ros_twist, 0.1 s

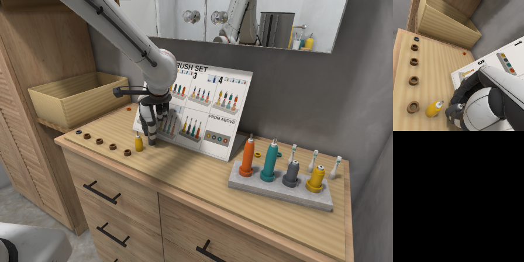R 589 -163 59, 0 -1 -100, 89 46 0, 15, tips 22 49 177, 34 84 178, 9 85 178, -14 57 90, -30 56 81. Camera -77 -392 455, 87 9 -49, 11 -99 2

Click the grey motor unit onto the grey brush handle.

twist: {linear: {x: 0.001, y: 0.000, z: 0.058}, angular: {x: 0.00, y: 0.00, z: 0.00}}
gripper: {position: 0.000}
thumb: {thumb_x: 0.000, thumb_y: 0.000, thumb_z: 0.000}
index: {index_x: 0.000, index_y: 0.000, index_z: 0.000}
middle: {middle_x: 0.000, middle_y: 0.000, middle_z: 0.000}
ring: {ring_x: 0.000, ring_y: 0.000, ring_z: -0.019}
little: {little_x: 0.001, little_y: 0.006, little_z: -0.009}
